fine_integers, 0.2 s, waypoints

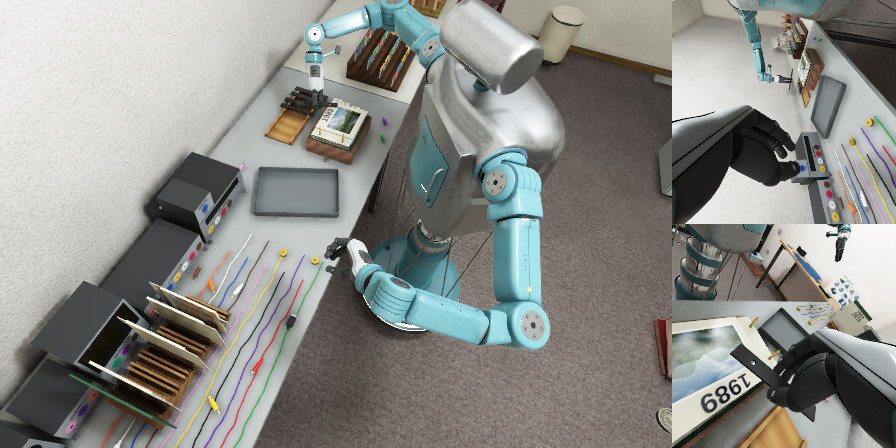R 380 -437 160, 0 0 -100, 18 98 0, 18, tips 15 30 124, 23 63 126, 6 63 125. L 471 290 302, 61 -32 -73, 26 94 -21, 14, tips 15 -32 124, 24 -62 125, 7 -62 125. Base. Camera 586 707 1110, -15 -54 -83, -98 19 5
37994,-43731,15983,-2761,-31275,0,1778,1530,3018,12404,2338,6299,12556,650,6293,12481,47116,28965,30209,2215,24067,-3730,1430,1519,-3247,12409,2405,-6168,12525,652,-6185,12529,0,0,0

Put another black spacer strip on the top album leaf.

38104,-43710,15951,-2790,-31281,46,340,1591,3962,12159,2313,5906,12467,618,5853,12326,47096,28991,30201,2293,24068,-3796,1436,1529,-3221,12414,2359,-6193,12495,651,-6205,12538,5619,9859,-1669
